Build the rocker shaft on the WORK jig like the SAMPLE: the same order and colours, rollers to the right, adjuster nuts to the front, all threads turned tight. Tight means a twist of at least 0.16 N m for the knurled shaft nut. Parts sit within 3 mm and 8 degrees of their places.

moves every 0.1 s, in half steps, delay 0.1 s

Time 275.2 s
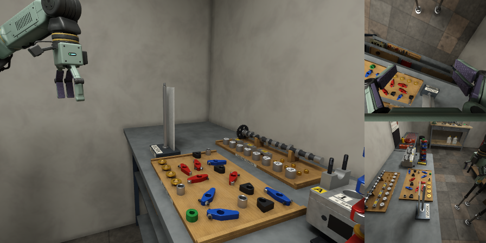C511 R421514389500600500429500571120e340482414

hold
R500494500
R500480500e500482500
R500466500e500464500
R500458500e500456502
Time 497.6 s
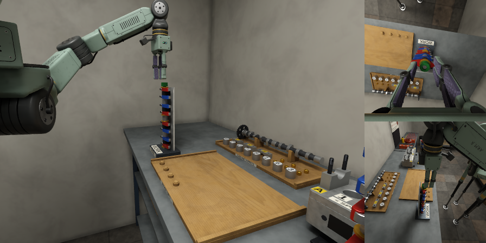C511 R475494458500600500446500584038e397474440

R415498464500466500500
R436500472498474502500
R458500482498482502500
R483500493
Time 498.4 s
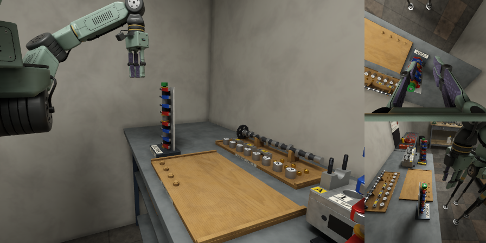C511 R456493450500600500425500566038e377473435

hold
hold
hold
hold
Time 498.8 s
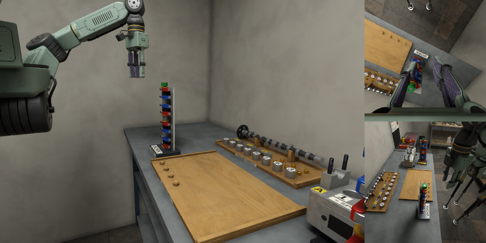C511 R455493450500600500425500566038e377474435

hold
hold
hold
hold
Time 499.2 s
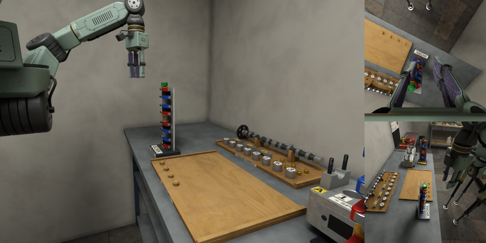C511 R455493450500600500425500566038e377474435

done
